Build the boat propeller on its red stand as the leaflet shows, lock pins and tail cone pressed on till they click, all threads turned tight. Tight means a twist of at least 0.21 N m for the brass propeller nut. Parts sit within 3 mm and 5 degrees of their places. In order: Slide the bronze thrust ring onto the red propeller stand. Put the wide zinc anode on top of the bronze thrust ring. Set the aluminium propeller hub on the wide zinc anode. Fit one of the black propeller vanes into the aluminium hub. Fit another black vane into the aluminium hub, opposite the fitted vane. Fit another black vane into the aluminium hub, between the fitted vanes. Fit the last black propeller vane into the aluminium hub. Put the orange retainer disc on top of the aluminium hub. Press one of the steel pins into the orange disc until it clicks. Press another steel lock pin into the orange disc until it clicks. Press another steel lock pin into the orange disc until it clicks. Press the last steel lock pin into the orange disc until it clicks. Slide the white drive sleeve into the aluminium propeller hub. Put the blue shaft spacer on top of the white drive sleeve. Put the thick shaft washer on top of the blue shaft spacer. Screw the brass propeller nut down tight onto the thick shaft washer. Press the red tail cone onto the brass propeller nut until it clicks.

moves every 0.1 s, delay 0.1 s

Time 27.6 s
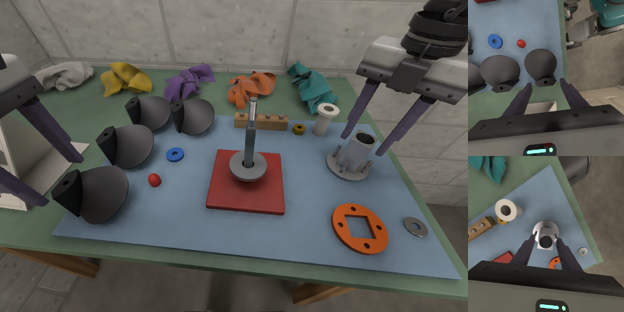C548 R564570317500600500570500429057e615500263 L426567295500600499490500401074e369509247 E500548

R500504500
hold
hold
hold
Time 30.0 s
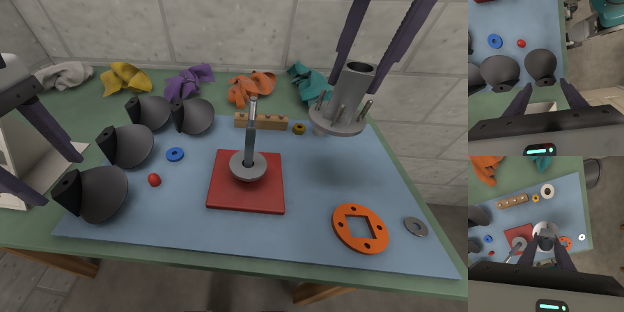C548 R539533314501600500588499452040e595482266 L426566295500600499490499401074e369509247 E500548

R456466493500485500500e460487506
R456466493500485500500e457488505
R458471493500486500500e458490503
R461479493501487501500
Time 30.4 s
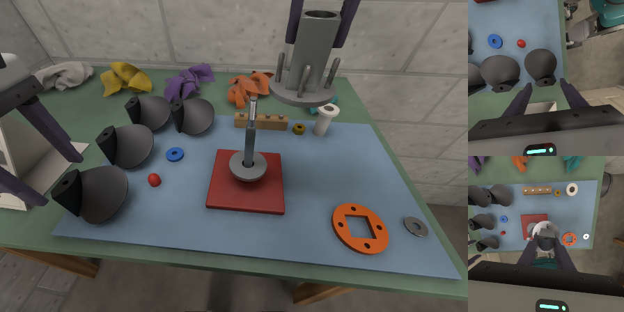C548 R520518310500600499596499474040e577476269 L426566295500600499490499401074e369509247 E500548

R470493495501490501500
R482510497500494500500
R492517499500497500500
R498512500
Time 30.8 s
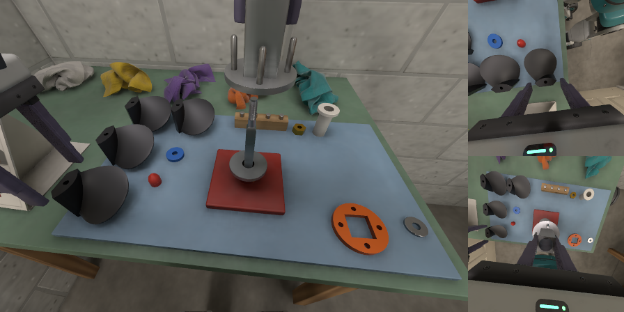C548 R506516308500600500599500489040e566476271 L426567295500600499490499401074e369509247 E500548

R500505500
R500502500
hold
hold
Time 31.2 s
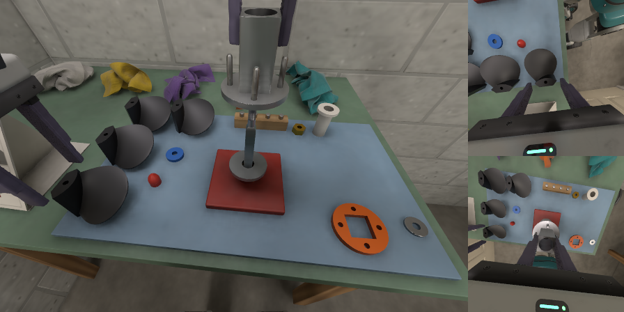C548 R506519308500600500599500490040e567476272 L426567295500600499490499401074e369509247 E500548

hold
hold
R500504499 L500506500
R500508498 L500511500
R501511499 L500510500
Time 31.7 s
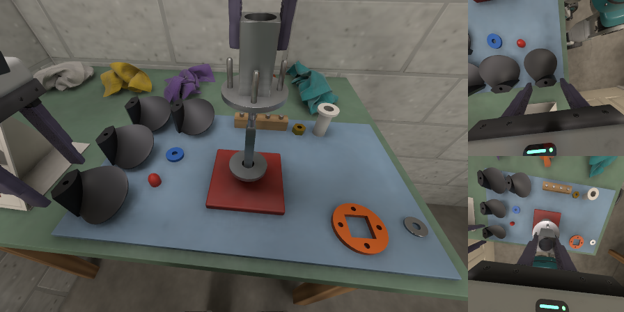C548 R506520308500600500599500489040e567476272 L426568295500600500490500401074e369509247 E500548

R500512499 L500506500
R500517499e506502501 L500503500501500500500
R500520500e507502501
R500517500
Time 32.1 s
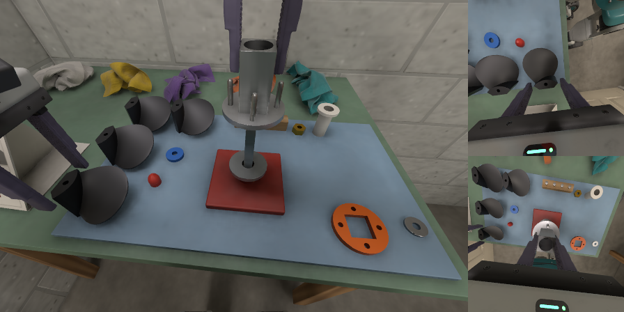C548 R506528308500600500599500489040e570477273 L426571295500600500490500401074e369511247 E500548

R500513500
R500511500
R500511500
R500513500
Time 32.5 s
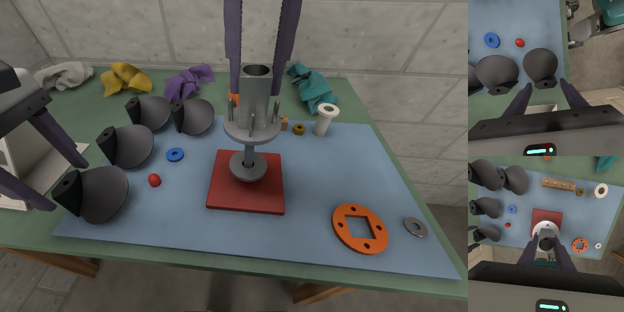C548 R506535308500600500599500489040e572479274 L426571295500600500490500401074e369511247 E500548

R501517500
R500523500
R500527499e505505504
R500529499e504505504
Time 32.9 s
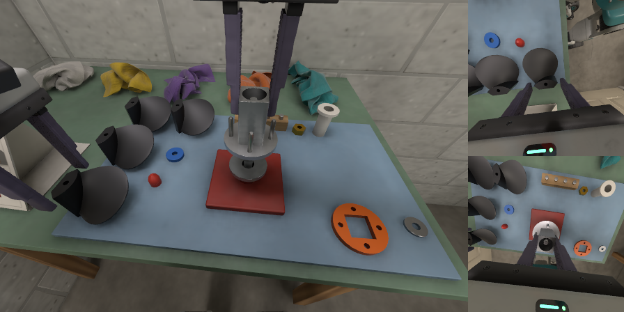C548 R506545308500600500599500489040e574482276 L426571295500600500490500401074e369511247 E500548

R500528500e504507505
R500522500e503506505
R500515500e502504503
R500509499
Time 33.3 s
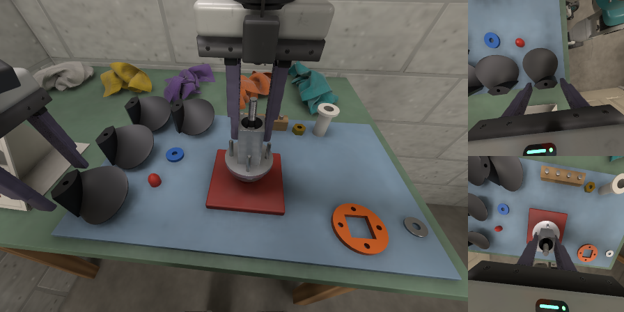C548 R506555308500600500599500489040e575484279 L426571295500600500490500401074e369511247 E500548

R500506500
hold
hold
hold
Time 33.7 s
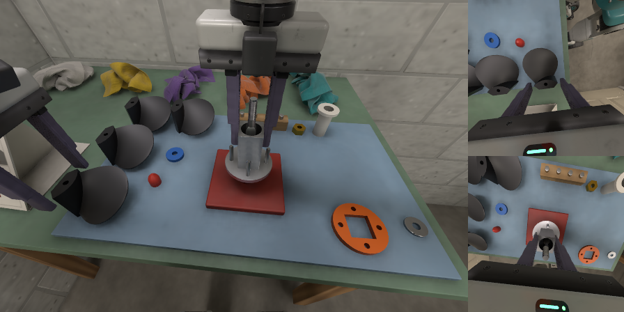C548 R506557308500600500599500489040e575485279 L426571295500600500490500401074e369511247 E500548

R500501500500500500510 L500500500500500500460
L500500500500500500460
L500500500500500500460
hold
L500500500500500500460
L500500500500500500490
R500494499 L500495500500500500490
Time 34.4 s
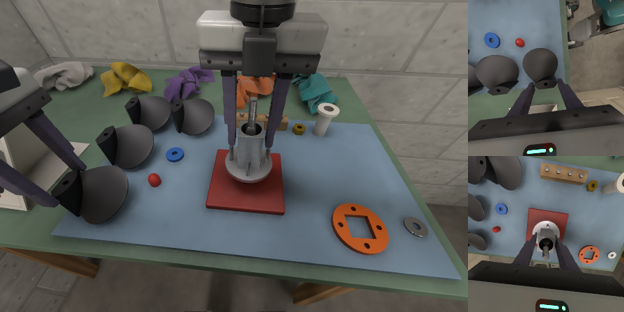C548 R506557308500600500599500489050e576485279 L426571295500600500490500401061e369511247 E500548

R500483499 L500485500500500500490
R501470495501500500515 L501470500
R503459486e502485484 L501455500e508481500
R507466471500500500540e510484480 L507449502500497500500e513473503
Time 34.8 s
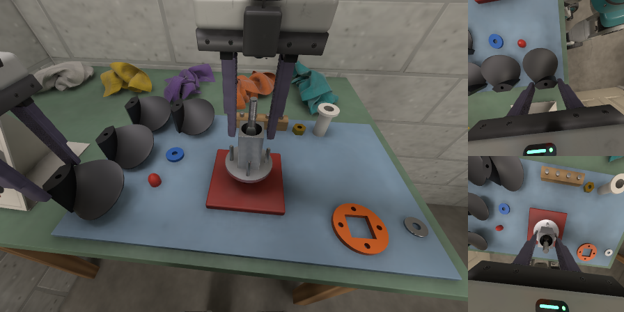C548 R506550307500600500599500489050e576483277 L426564295500600500490500401061e370509247 E500548

R514487456500500500540e521489478 L518451504500490500500e520467509
R525509457499501500534e533497480 L532462509500482500500e528463514
R538524471e542508485 L546476512500475500500e535462519
R546532483499500500500e547517488 L554486515500471500500e540464521
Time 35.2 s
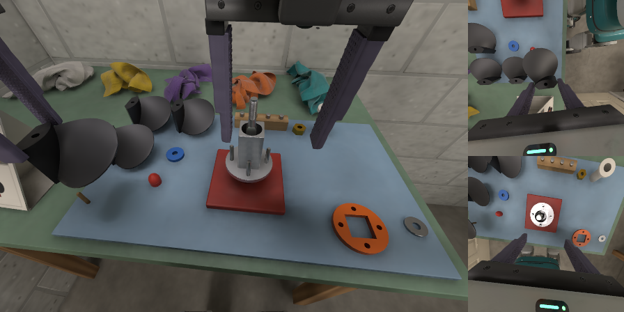C548 R513543291500600501599500489104e585478268 L434544297500600500505500400061e378495251 E500548

R550535489e548523488 L555489516500469499500e544468520
R550535492e547527486 L555489515501469499500e546471517
R549535492e545530484 L555489515501469499500e549475515
R548535492e542533481 L555490515501469499500e552478513
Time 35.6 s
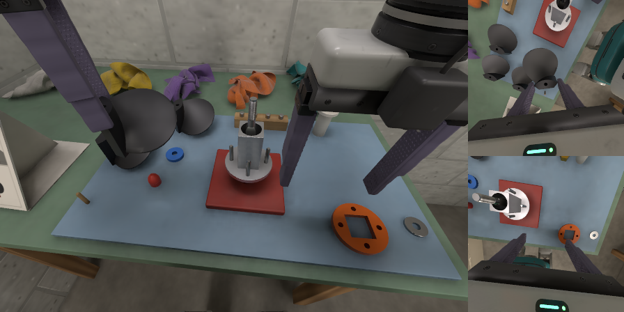C548 R534558285499600501599501489104e606488262 L458538303500600500549500413061e398480259 E500548

R546535493e539536478 L555490516501469499500e554482511
R536534494e530533482 L555489516501469499500e556487510
R520532496e516523492 L555489515501470499500e557492509
R508525498e506512499 L553490515501471499500e557497507
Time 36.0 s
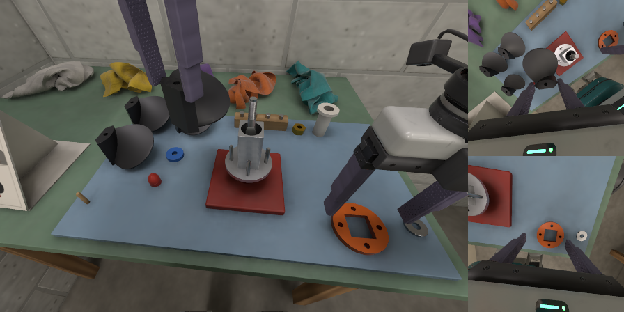C548 R552573282499600500599501489104e622503253 L482533310500600500583500445061e422472265 E500548

R503515500 L550490514501472500500e555502507
R501507500 L540499512501477500500e543505506
R500503500 L526513508501485499500
R499501500 L512523504501492499500
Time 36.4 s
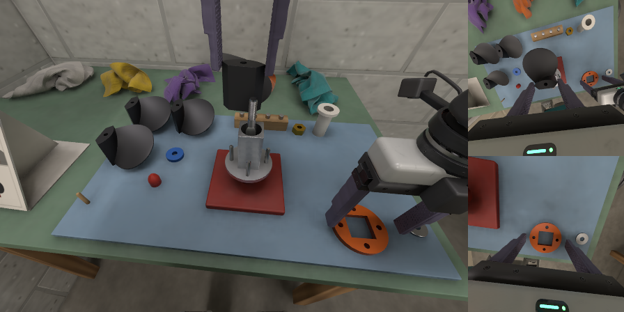C548 R555581281500600500599500489104e624507253 L505531316500600501599501485061e448473268 E500548

L503526501
L500522500
R500500500 L499513500
L500506500
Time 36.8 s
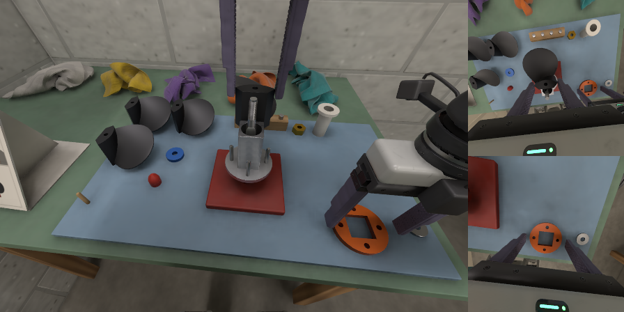C548 R555582281500600500599500489104e624507253 L507541317500600502599500490061e448474269 E500548

L500503500
hold
hold
hold
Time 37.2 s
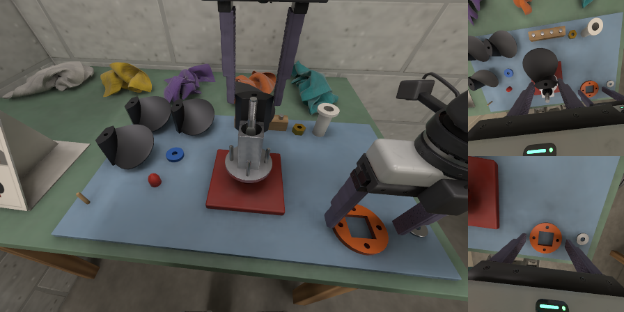C548 R555582281500600500599500489104e624507253 L507543317500600502599500489061e447474270 E500548

hold
L499502497500499500500
L499504495
L499507496
L500510499
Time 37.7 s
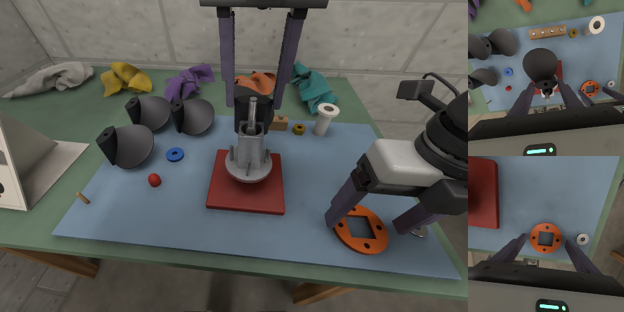C548 R555582281500600500599500489104e624507253 L507544315500600502600500490061e447474269 E500548

L500513500
L500514500
L500514500
L499514500
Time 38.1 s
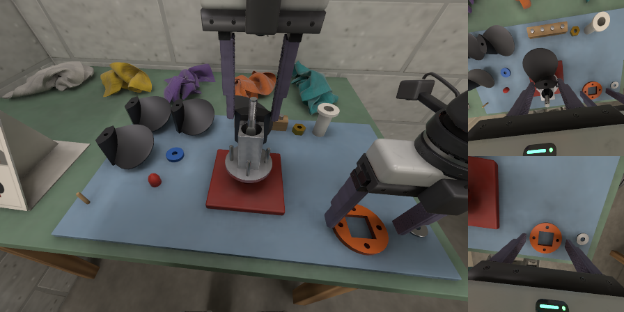C548 R555582281500600500599500489104e624507253 L507551315500600502600500490061e446475271 E500548

L499511500
L500507500
hold
L500501500
